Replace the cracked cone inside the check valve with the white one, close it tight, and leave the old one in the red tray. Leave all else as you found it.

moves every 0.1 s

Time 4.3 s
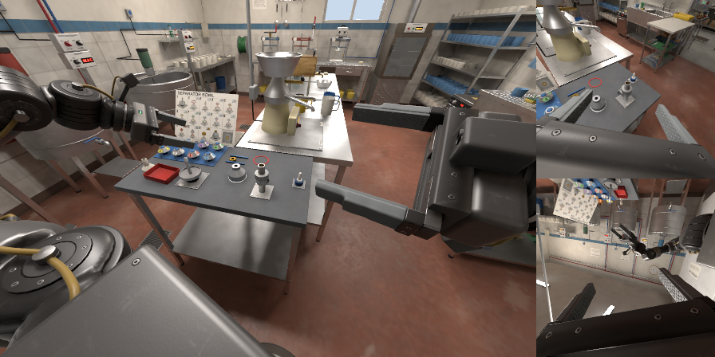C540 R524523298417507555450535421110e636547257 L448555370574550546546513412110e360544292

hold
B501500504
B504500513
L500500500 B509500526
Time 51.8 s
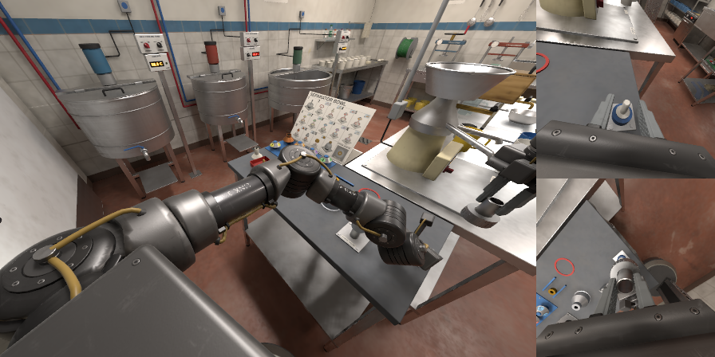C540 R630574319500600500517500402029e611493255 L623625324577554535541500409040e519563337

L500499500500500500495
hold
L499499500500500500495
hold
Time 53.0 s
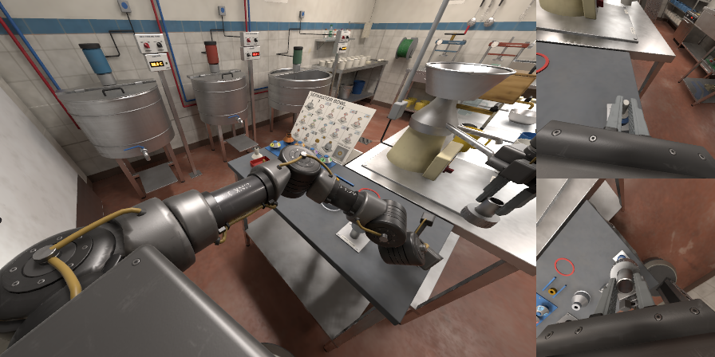C540 R630574319500600500517500402029e611493255 L623625324576554535541500409012e520563337

L499500500500500500497
hold
L499500500500500500497
L500500500500500500497
hold
hold
L500500499500500500497
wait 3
L499484500
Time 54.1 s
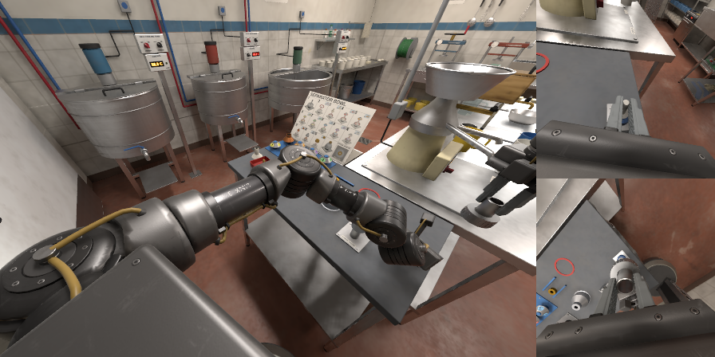C540 R630574319500600500517500402029e611493255 L623625324577554535541500409011e520563337

L499467500e499480504
L498456501e498475505
L495455501e497473505
L485460505500499500500
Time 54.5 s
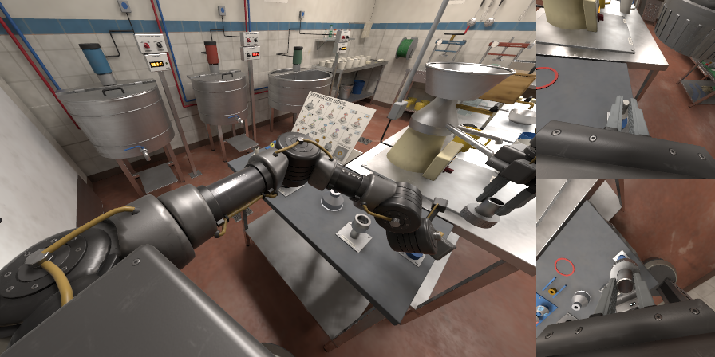C540 R630574319500600500517500402029e611493255 L622609325577554535541500409011e519554339

L475467509
L467478514500498500500
L462488516500498500500
L460494516500498500500
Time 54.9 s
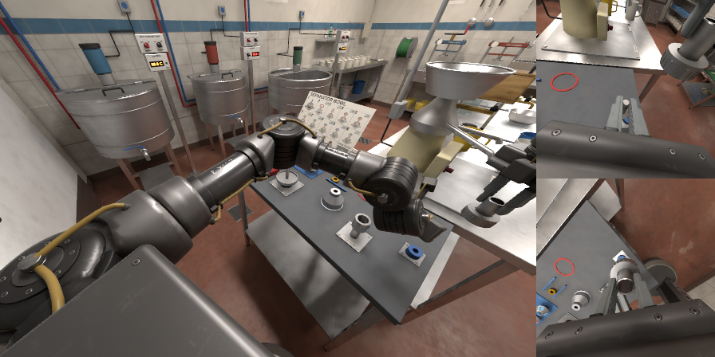C540 R630574319500600500517500402029e611493255 L609598330576554536543500410011e510547346

L460495516500498500500
L459495515500498500500
L459496516500497500500
L460499516
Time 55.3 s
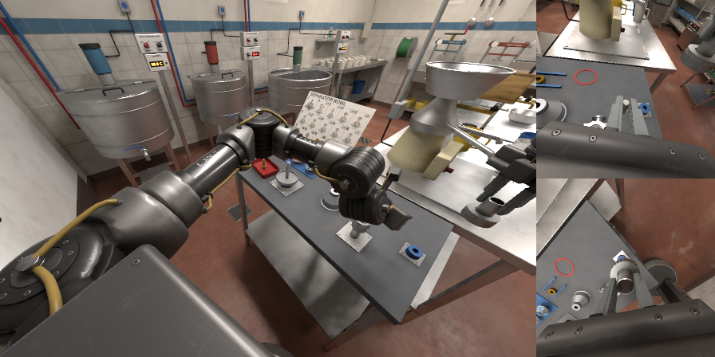C540 R630574319500600500517500402029e611493255 L592596336575554539546500411011e497545354

L463502514500498501500
L474511510
L486518505500499500500e488513507
L495523502e493516504
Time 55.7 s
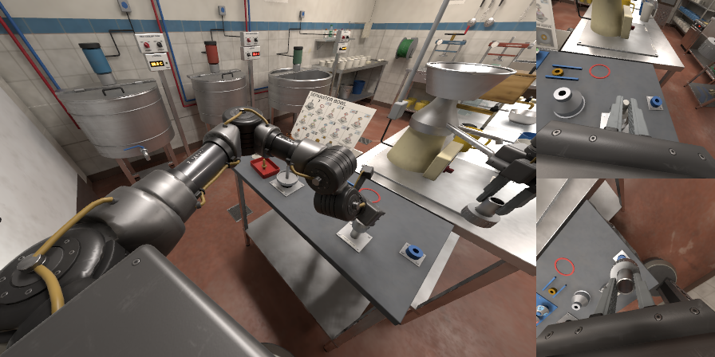C540 R630574319500600500517500402029e611493255 L581600340574554540548500412011e488548359

L498522501e495517503
L499519499e497516502
L499514499e497514502
L500512500
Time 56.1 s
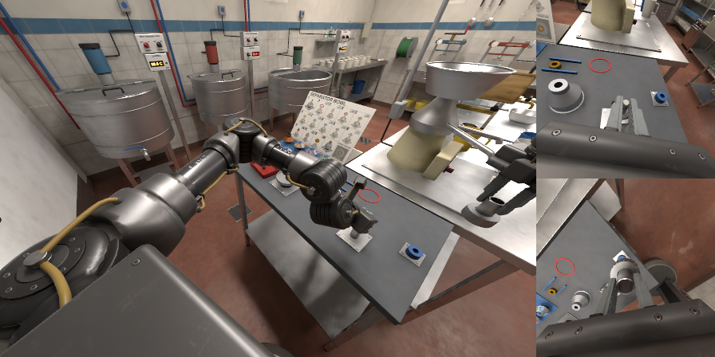C540 R630574319500600500517500402029e611493255 L581608341574554540548500412011e486554359

L500513500
hold
L499502499
hold
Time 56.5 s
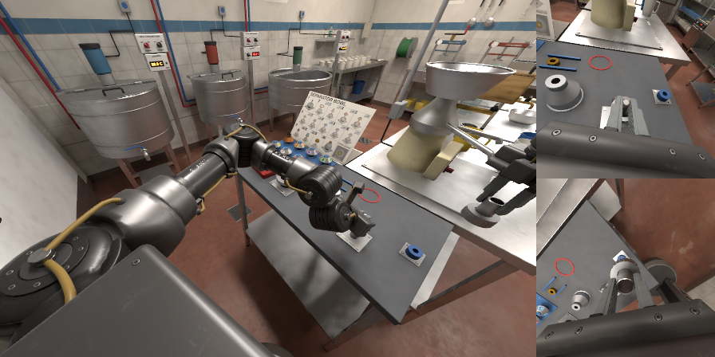C540 R630574319500600500517500402029e611493255 L581611341574554540548500412011e486557360

hold
L499501500500500500520
hold
hold
hold
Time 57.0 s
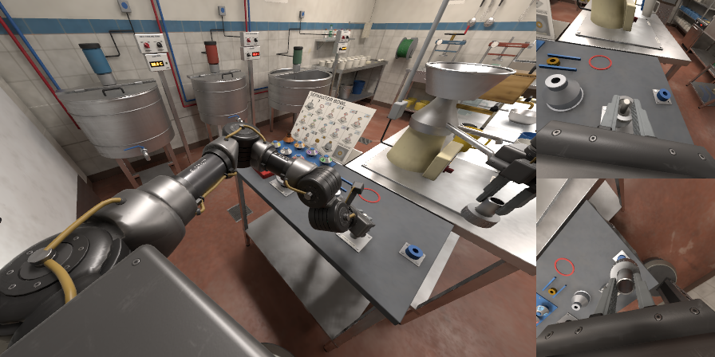C540 R630574319500600500517500402029e611493255 L581611341574553540548500412029e485558360

hold
L500499499
R497499501 L499497498
R486503506 L493485496
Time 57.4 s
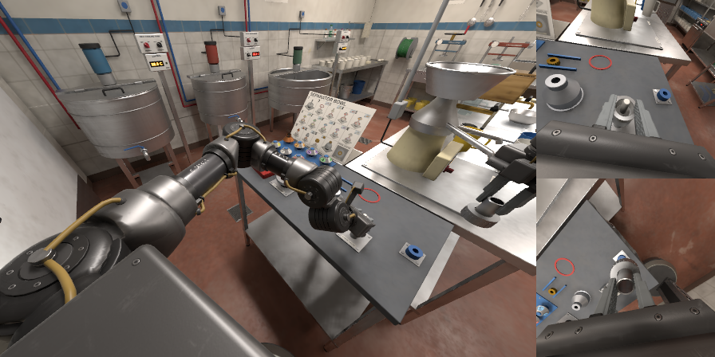C540 R629574319500600500517500402029e611493256 L581611341574554540548500412031e486558360

R472508511 L485473495499501500504
R461511516 L472472499500505501500
R455512518 L461477506500508502510
R452512520 L453486513499511502500
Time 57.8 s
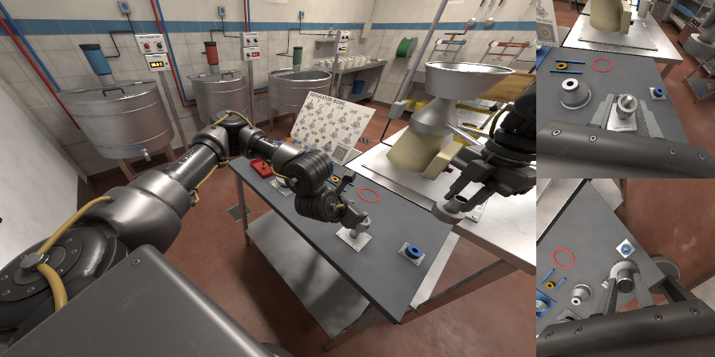C540 R615579325500600500517500402029e606495261 L570601341576555536542500409041e475550363

R452513520 L450490516499514501505
R454514519 L450493517499515501500
R455513519 L453493516500515501503
R456513518 L461494512500512501500
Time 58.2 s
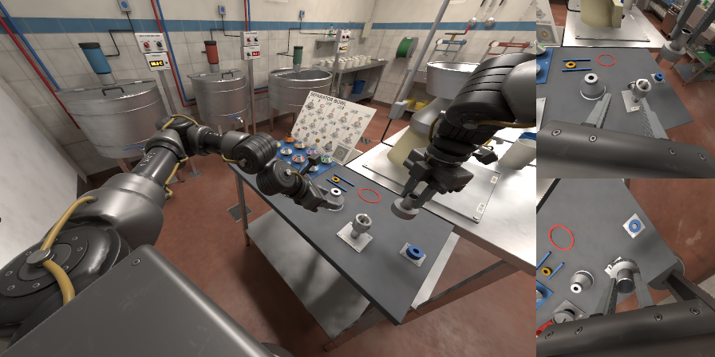C540 R598585332500600500517499402029e598499269 L552598346580557521526500403049e439555365

R458514517 L472495508500509500500e453499490
R466521513 L485497504499505500500
R478526509
R491529504
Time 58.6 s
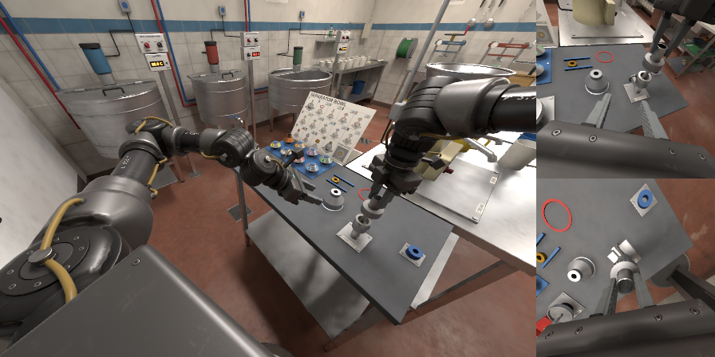C540 R582593339501600500517500402029e591506278 L542596350581557512515500401049e427555362

R498526501
R501519499
R500512499
R499508499
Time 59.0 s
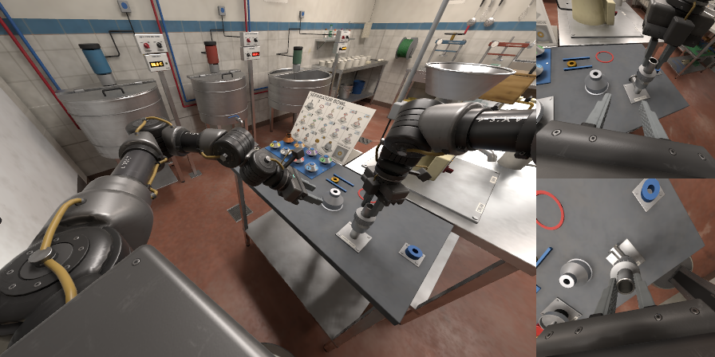C540 R580604340500600500517500402029e592512280 L542597350581557512515500401049e426555362

R500506500
R501506499
R501505499
R500504499
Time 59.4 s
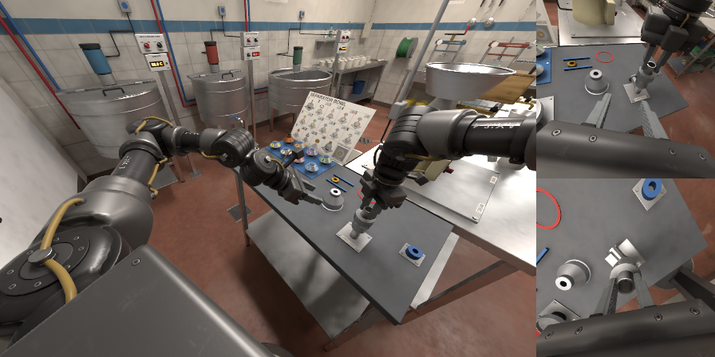C540 R580607340500600500517500402029e592513280 L542597350581557512515500401049e427555362

R499503500
hold
hold
hold
hold
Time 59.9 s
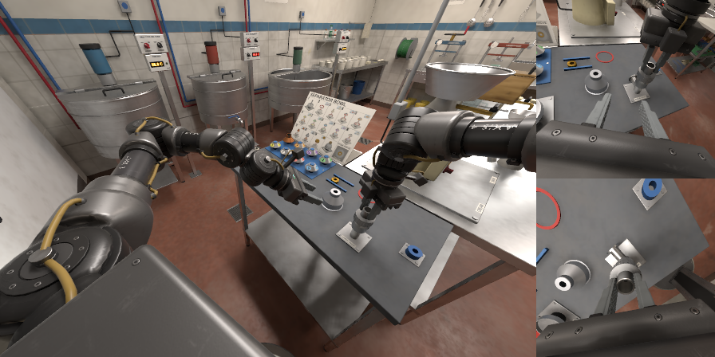C540 R580607340501600500517500402029e592514281 L542597350581557512515500401049e427555363

hold
R500502500500500501540
R500502500500500501540
R500502500500500500540
R500502500500500500540
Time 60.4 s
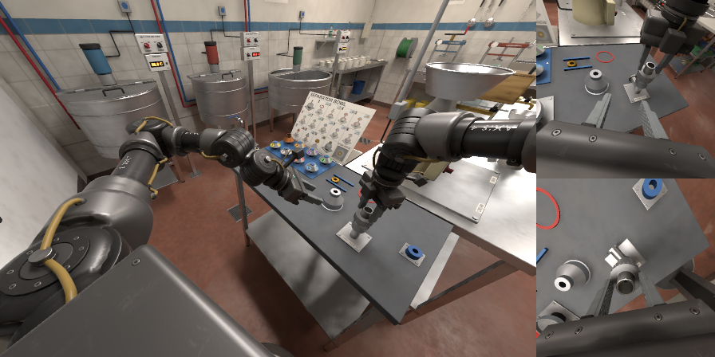C540 R580608340500600500517500401053e592514281 L542597350581557512515499401049e427555362

hold
hold
hold
hold
R500503500
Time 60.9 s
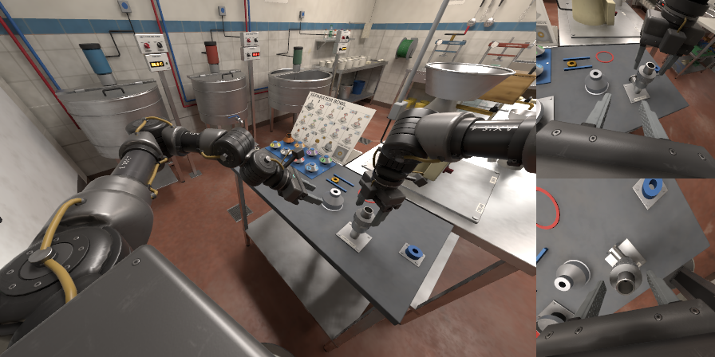C540 R580608340500600500517500401071e593514281 L542596350581557512515500401049e427555362

R500511500
R500516499
R500517500
R500512500 L500500500
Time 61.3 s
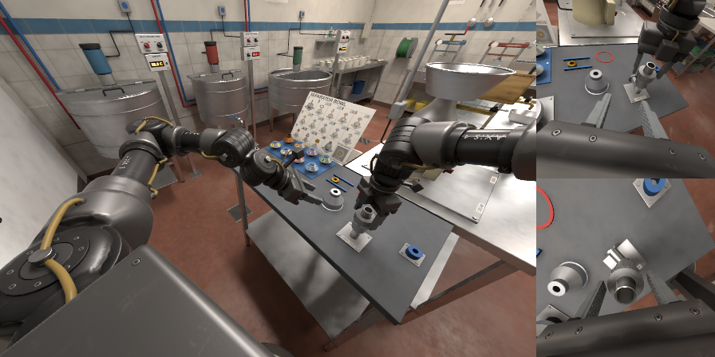C540 R580613340500600500517500401071e593517282 L542597350581557512515500401049e427555362

R500505500
hold
R500500499500500500460
R500500500500500500460
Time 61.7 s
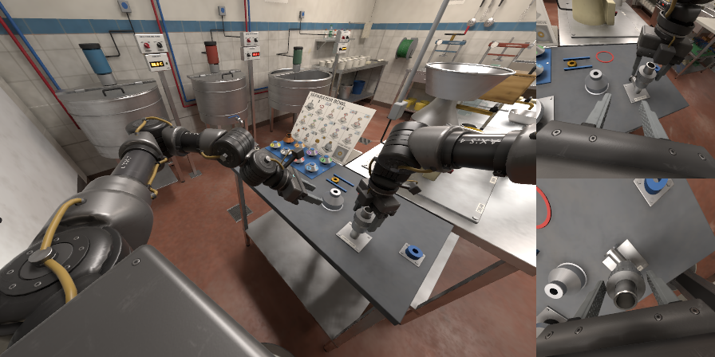C540 R580615340500600500517500401067e594518282 L542597350581557512515500401049e427555362

R500500500500500500460
R500500500500500500490
R500500500500504500490
R500500500500523500490
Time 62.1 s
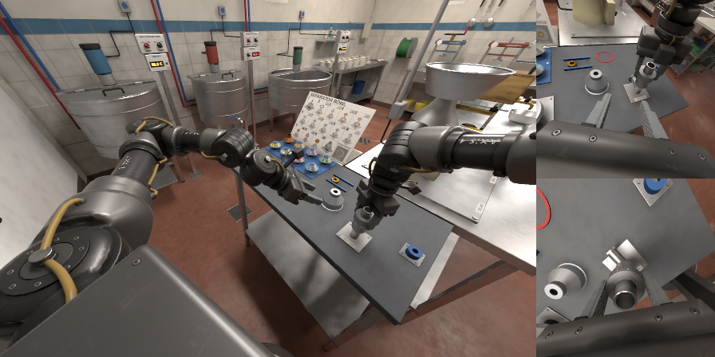C540 R580615340500600500515500401057e594518282 L542597350581557512515500401049e427555362

R500500500500544500500
R500500500500555500500
R500500500500557500500
R500500500500558500500
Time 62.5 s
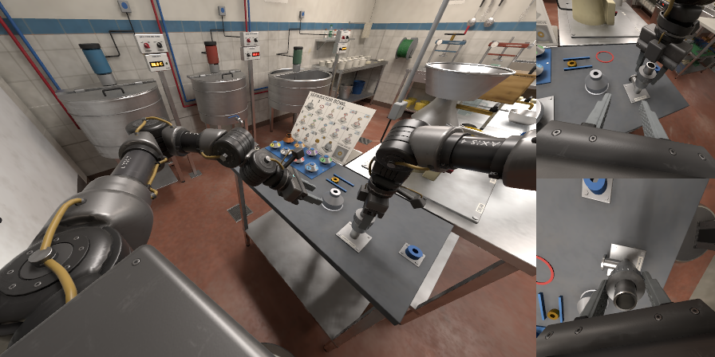C540 R580615340500600500445500416057e597523283 L542597350581557512515500401049e426555362

R500500500500557500500
R500500500500557500500
R500500500500557500500e502507501
R500500500500557500500e500502500
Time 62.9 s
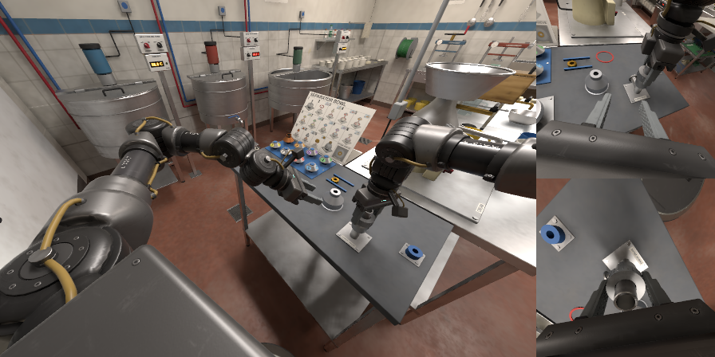C540 R580615340500600500401500484057e599528284 L542597350581557512515500401049e426555362

R500500500500558500500e500501500
R500500500500557500500e500500500
R500500500500557500500e499498500
R501500500500558500500e500500500
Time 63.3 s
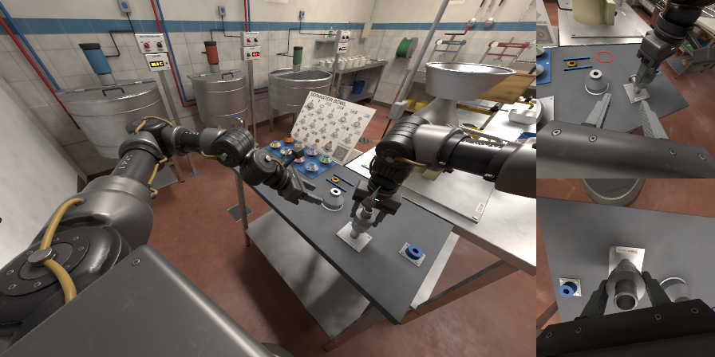C540 R580615340500600500422500563057e599528284 L542596350581557512515500401049e427555362

R501500500500557500500e501501500
R501500500500557500500e499500501
R501500500500558500500e498498501
R501500500500557500500
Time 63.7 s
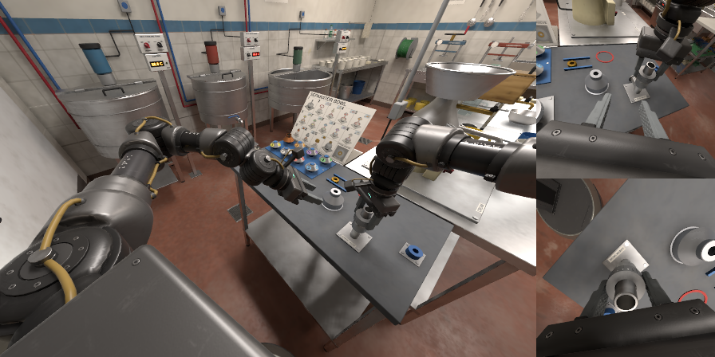C540 R580615340500600500494500600057e599528283 L542596350581557512515500401049e427555362

R501500500500557499500e499501501
R501500500500557499500e497498501
R501500500500558500500e497497501
R501500500500558500500e500500500
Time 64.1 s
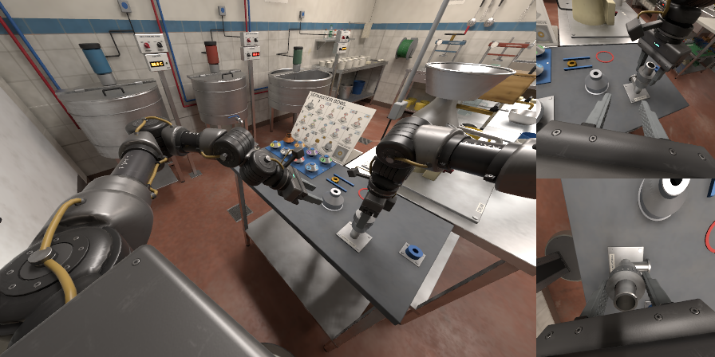C540 R580615340500600500571500571057e599528283 L542596350581557512515500401049e427555362

R501500500500557500500e499500501
R501500500499558500500e499502501
R501500500499553500500e498500501
R500500500500534500500
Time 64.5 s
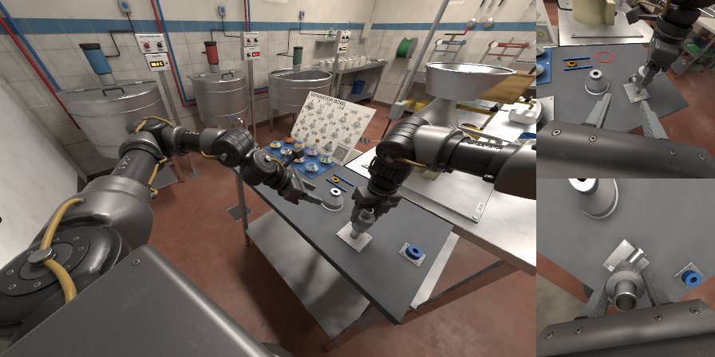C540 R580615340500600500600500497057e599529284 L542596350581557512515500401049e427555363

R500500500500513500500
hold
hold
R500500500500500500512
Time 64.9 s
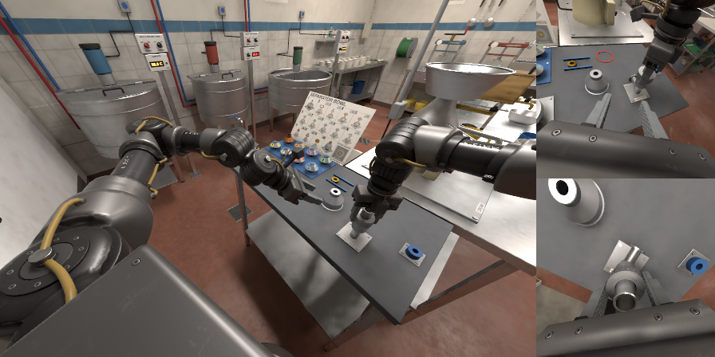C540 R580615340500600500599500486057e599529284 L542596350581557512515500401049e427555362

hold
hold
hold
R500500499500496500500
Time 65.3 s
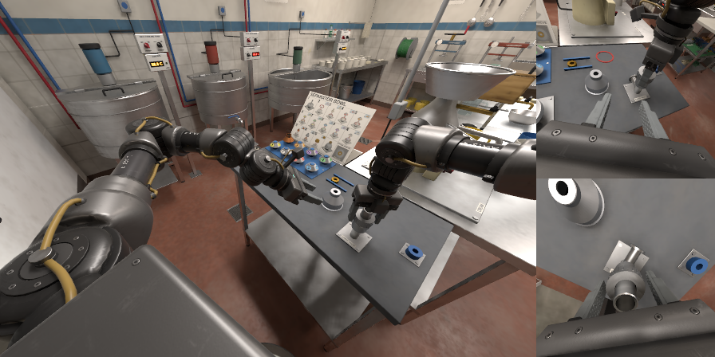C540 R580615340500600500599500486069e599529284 L542596350581557512515499401049e427555362

R500500499500477500500
R500500500500456500500e494488499
R500500500500444500500
R500499500500442500500
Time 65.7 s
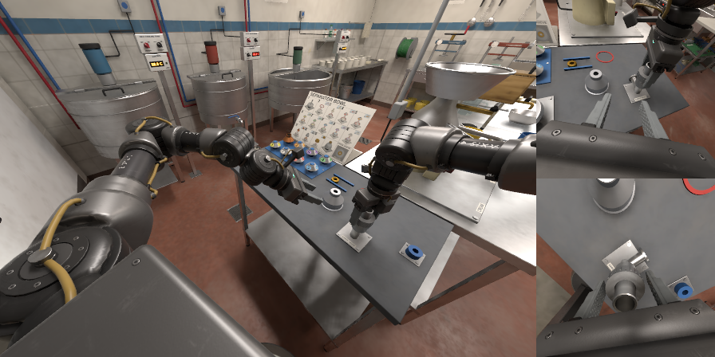C540 R580615340500600500596500528069e597525283 L542596350581557512515500401049e426555362

R500500500500443500500
R500500500500444500500
R500500499500443500500e495492499
R500499500500442500500e497496500
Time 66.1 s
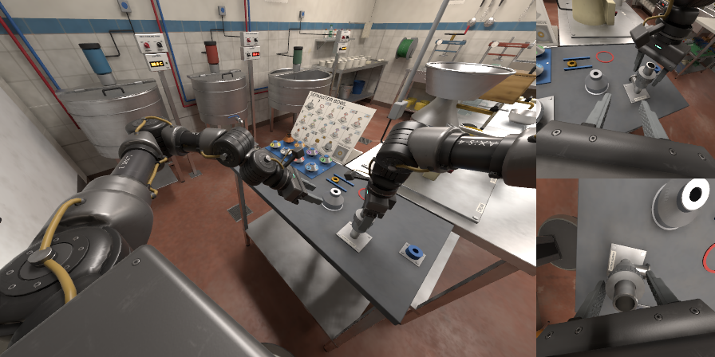C540 R580615340500600500544500590069e595521283 L542596350581557512515500401049e427555362

R500500500500442500500e500500500
R500500500500442500500e502502500
R500500500500442500500e502503500
R500500500500443500500
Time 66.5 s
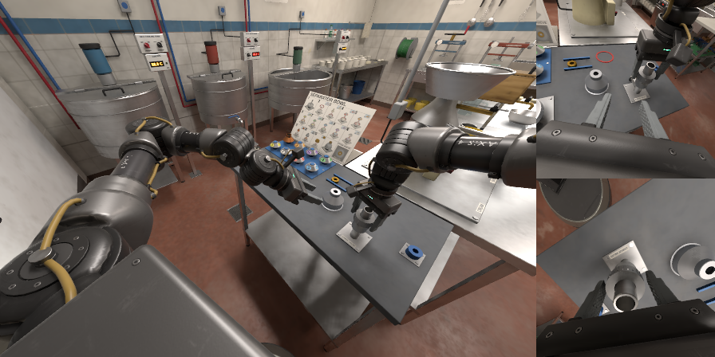C540 R580615340500600500452500588069e595521283 L542596350581557512515500401049e427555362

R500500500500443500500e499498499
R500499499500443500500e501500500
R500500500500442500500e501501500
R501500500500442500500e500499500
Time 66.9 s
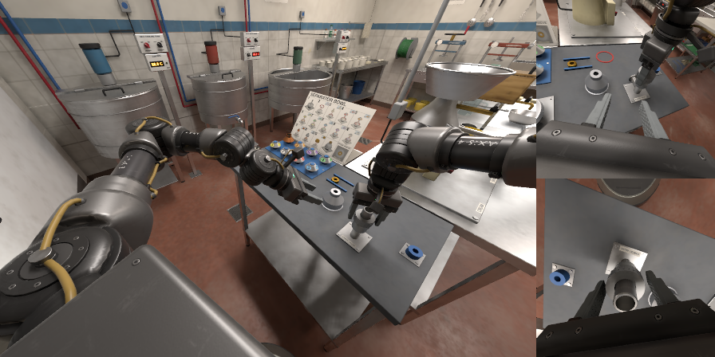C540 R580615340500600500403500524069e595521283 L542596350581557512515500401049e427555362

R500500500500443500500e501500499
R500499500500443501500e501500500
R500500499500442500500e501501500
R500500500500442500500e500500500
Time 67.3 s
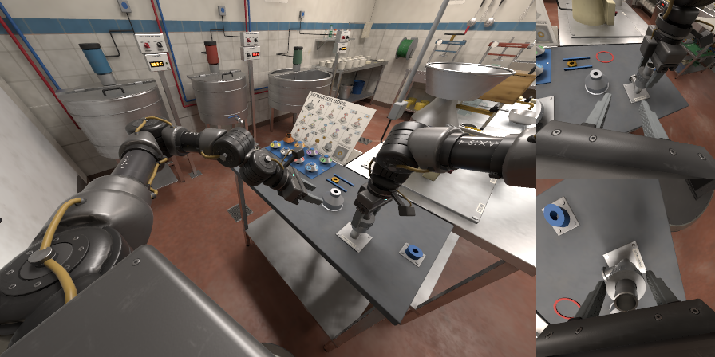C540 R580615340500600500418500443069e595521283 L542596350581557512515500401049e427555362

R500500500500443500500e499500500
R500500500500443500500e499499500
R500500499500443500500e500500500
R500500499500446500500
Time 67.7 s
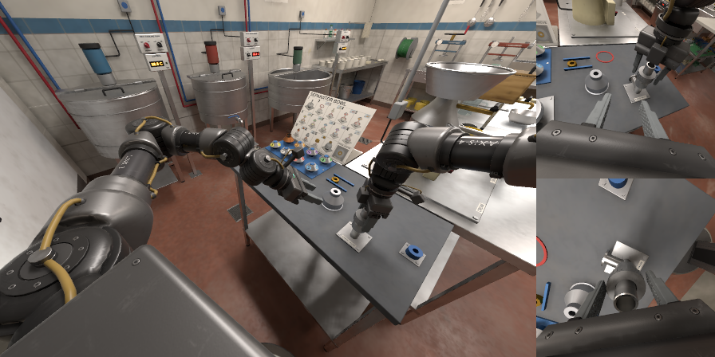C540 R580615340500600500487500401069e595520283 L542596350581557512515499401049e427554362

R500500500500466500500
R500499500
hold
R500500500500500500460
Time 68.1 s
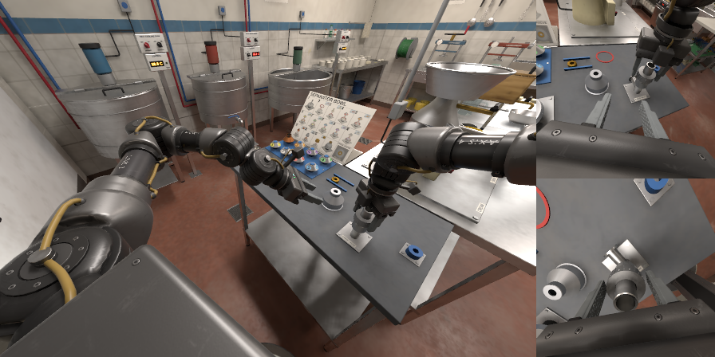C540 R580615340500600500517500401069e594519283 L542596350581557512515500401049e427554362

R500500500500500500460
R500500500500500500460
hold
R500500500500500500460
R500500500500500500490
